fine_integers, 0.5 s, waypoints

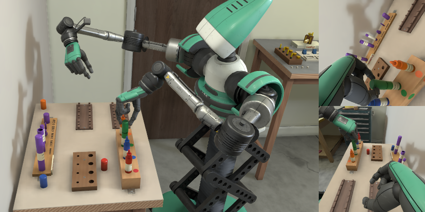R 530 -270 186, -48 31 -82, 53 85 0, 21, tips 15 22 124, 15 72 126, 7 43 74, -10 40 66, -22 39 60. L 509 53 144, 20 27 -94, -85 53 -3, 9, tips 15 -30 124, 16 -63 125, 6 -45 63, -11 -43 56, -22 -42 51. Base. Camera 956 1001 843, -45 -73 -51, -88 47 9
52994,-27006,18574,-7048,-24484,-2251,2075,1504,2195,12421,1515,7200,12571,671,4341,7392,-1018,4010,6598,-2152,3921,5965,50923,5254,14444,-13719,24598,2027,910,1469,-2959,12394,1617,-6261,12502,649,-4477,6265,-1056,-4328,5551,-2212,-4185,5053,0,0,0

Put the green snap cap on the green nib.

52981,-26998,18597,-7045,-24485,-2262,2064,1528,2229,12423,1551,7251,12491,669,4348,7409,-1032,4009,6519,-2122,3924,5976,50996,5339,15290,-13938,25003,1824,1424,1454,-2648,12391,1598,-6577,12500,647,-4485,6267,-1079,-4361,5529,-2170,-4181,5051,-6,-6,-1
